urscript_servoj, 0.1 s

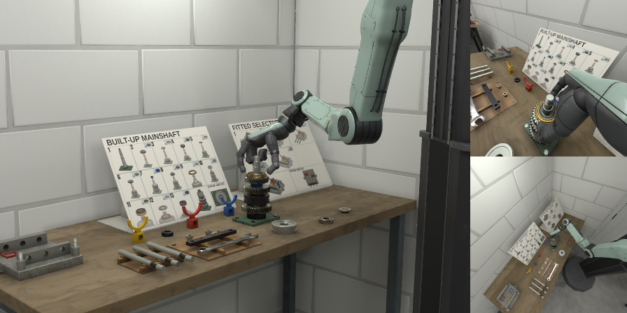R joints 79 13 88 44 -94 -38, 330 -409 982, 20 41 -89, 90 -44 0, 43, tips 20 14 143, 19 100 145, 8 53 79, -13 50 71. Torso joints 823. Base. Camera 667 1478 1362, -14 -97 -17, -99 14 0
servoj([1.3870, 0.2288, 1.5322, 0.7758, -1.6351, -0.6649])
rq_move(161)
set_thumb([0.020, 0.014, 0.143])
set_index([0.019, 0.100, 0.145])
set_middle([0.008, 0.053, 0.079])
set_ring([-0.013, 0.050, 0.071])
set_torso([0.823])
set_base([0.000, 0.000, 0.0000])

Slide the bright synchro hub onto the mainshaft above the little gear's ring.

servoj([1.4095, 0.2325, 1.5923, 0.7842, -1.6895, -0.6168])
rq_move(136)
set_thumb([0.022, 0.005, 0.148])
set_index([0.019, 0.109, 0.150])
set_middle([0.008, 0.053, 0.086])
set_ring([-0.013, 0.048, 0.078])
